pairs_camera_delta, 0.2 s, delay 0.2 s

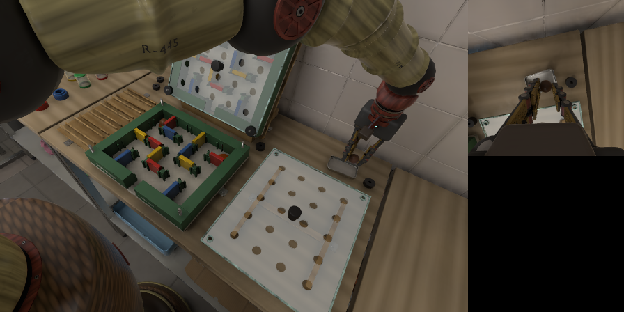R 357 0 706, 2 59 81, 72 55 -42, 28. Base. Camera 1453, 5 -65 -76

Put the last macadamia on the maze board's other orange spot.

position x=-61 y=-36 z=-43 rotation rx=+0.8 ry=-11.1 rz=-10.4 grip=-4 | base forward=+0 left=+0 turn_left=+0.0
